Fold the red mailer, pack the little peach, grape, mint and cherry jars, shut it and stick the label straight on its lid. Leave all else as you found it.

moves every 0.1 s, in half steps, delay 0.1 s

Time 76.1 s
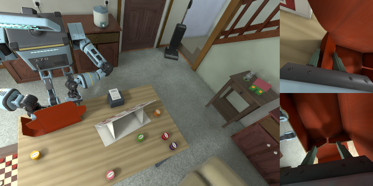C551 R369750369500600501543501410065e292694379 L419756389522581446415489449040e464714475

hold
hold
hold
L518510506514500480490
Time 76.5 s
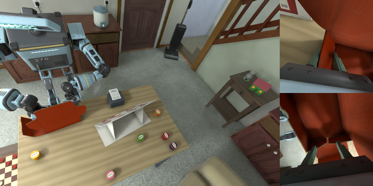C551 R369750369500600501543501410065e292694379 L419757389529582450414500448040e459713468

L532516513523500461490
L531522507520500464490
L530530503515498476490
L523542500512496483500
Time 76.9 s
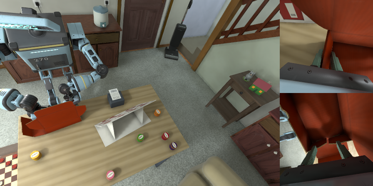C551 R369750369500600501543500410065e292694379 L423759391546579460416524451025e456711464

L519550501510496483490
L515542500507498488497
L513540501
L513536501506494492500
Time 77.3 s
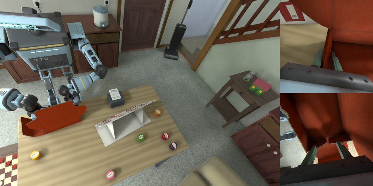C551 R369750369500600501543500410065e292694379 L424762391549578462417529452026e454712463

hold
hold
R503504495500500500500 L503504495500500500509
hold
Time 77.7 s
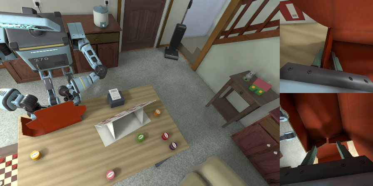C551 R369750369500600501543501410065e292694379 L424762392549579463417529452026e454712463

hold
R498506500500500500500 L502504500
hold
hold
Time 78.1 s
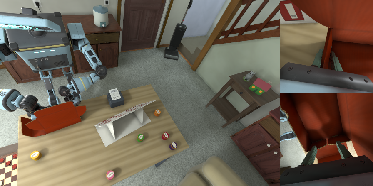C551 R369750368500600501543501410065e292694379 L424762391548579463417528453026e454712463

L507524502500498494500
L512542505501496489500
L512546505501496489500
L510542506500496492505
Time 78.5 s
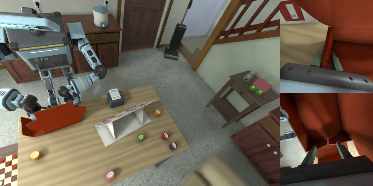C551 R369750369500600501543500410065e292694379 L424763391550579464418531452029e454713462

hold
hold
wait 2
L510546506500498492510
L510550506500498492506
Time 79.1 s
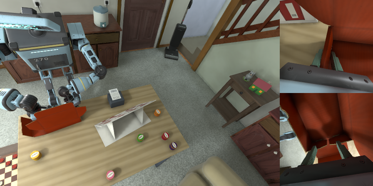C551 R369750369500600501543500410065e292694379 L424763391550579464418530452028e454713462

L509548504
hold
hold
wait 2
R499460496502504500476 L504538501492500500485
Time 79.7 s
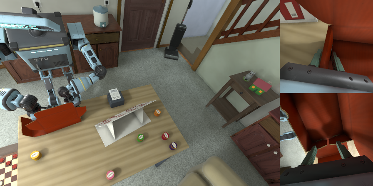C551 R369750369500600501543500410065e292694379 L424763391550579465418531452034e453713462

R492418492502512500500 L498530499488502509500
R470422481502536500500 L495528495485502514500
R448458474504560499500e452478500 L497528497484500512500e514512521
R436478467506570499500e441486502 L499528496
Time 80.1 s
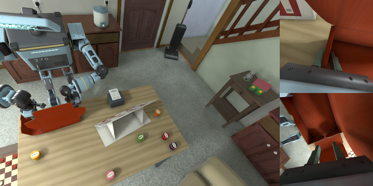C551 R364736366501600502525501403041e289689379 L423763391541582460415519451023e455714465

R433486463506572499500e442494506 L500528498493502498500
R433494463506574499500e440498509
R433498463506574499500 L502528500
R428510458506574499500 L502528500495502495507
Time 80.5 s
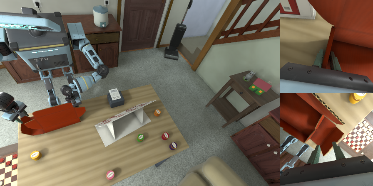C551 R348733357505600505464506407041e272687380 L422763390539582458414515451022e457714466

R425522457506572499500
R431542462506570499500
R442562467504564499500
R466588478504548499500e475528515
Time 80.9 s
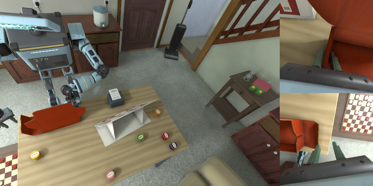C551 R333741349509599505422510438041e261691384 L422763390539582458414515451022e457714466

R487598489502530500500e494530508
R497566497500516502500 L502528500497500495500
R501524498
hold
